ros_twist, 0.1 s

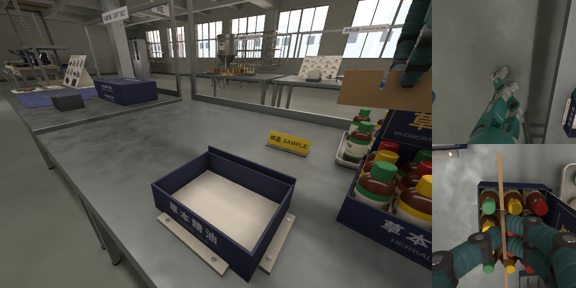R 454 -211 235, 1 -7 -100, 84 -55 5, 0, tips 0 -8 145, 12 6 146, -12 6 147. L 293 480 389, -1 0 -100, 83 -56 -1, 126, tips 0 75 145, 12 -74 147, -12 -74 147. Base. Head 6 27. Camera 199 9 252, 89 9 -45, 10 -100 0

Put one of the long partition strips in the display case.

right_twist: {linear: {x: 0.006, y: 0.230, z: -0.083}, angular: {x: 0.00, y: 0.00, z: 0.00}}
right_gripper: {position: 0.000}
right_thumb: {thumb_x: 0.000, thumb_y: 0.000, thumb_z: 0.000}
right_index: {index_x: 0.000, index_y: 0.000, index_z: 0.000}
right_middle: {middle_x: 0.000, middle_y: 0.000, middle_z: 0.000}
left_twist: {linear: {x: 0.000, y: 0.000, z: 0.000}, angular: {x: 0.00, y: 0.00, z: 0.00}}
left_gripper: {position: 0.126}
left_thumb: {thumb_x: 0.000, thumb_y: 0.000, thumb_z: 0.000}
left_index: {index_x: 0.000, index_y: 0.000, index_z: 0.000}
left_middle: {middle_x: 0.000, middle_y: 0.000, middle_z: 0.000}
cmd_vel: {linear: {x: 0.000, y: 0.000}, angular: {z: 0.00}}
head: {pan: 0.00, tilt: 0.00}
